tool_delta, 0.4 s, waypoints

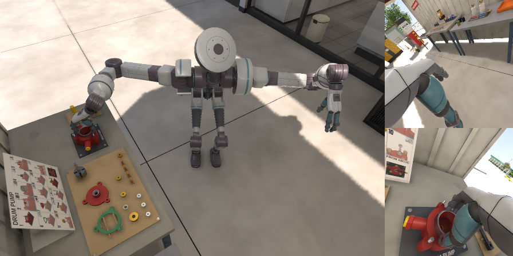R -663 1145 982, -3 100 -2, -100 -3 4, 70, tips 22 11 154, 34 101 155, 9 102 155. L 706 971 909, 0 100 0, -2 0 100, 119, tips 21 14 152, 30 -130 154, 6 -130 154. Base. Camera 1230, 0 75 66, 100 0 0

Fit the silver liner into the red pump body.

R500500499500500500502t500499500i500502500m500502500 L500500500 B500500500
